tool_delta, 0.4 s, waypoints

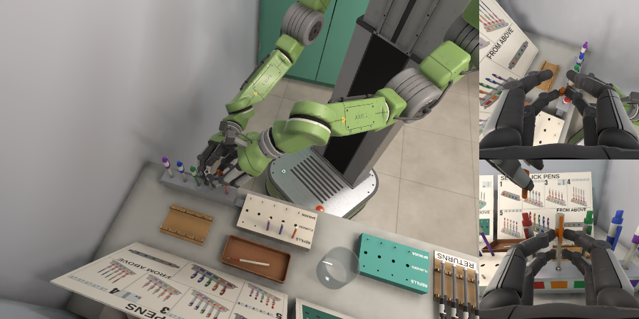R -91 734 380, -32 1 -95, -95 0 32, 7, tips 18 -11 146, 18 13 146, -18 10 146, -18 -12 146. L -62 628 344, -73 69 -2, -2 0 100, 20, tips 18 18 146, 18 -18 146, -18 -6 145, -18 16 151. Base. Camera 833, -1 86 51, 100 2 0

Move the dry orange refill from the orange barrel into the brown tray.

R590497509501499499493t500516492i500478489m500479489r500521490 L488459458500497500501t500500500i500501500m500513495r500485495 B500500500
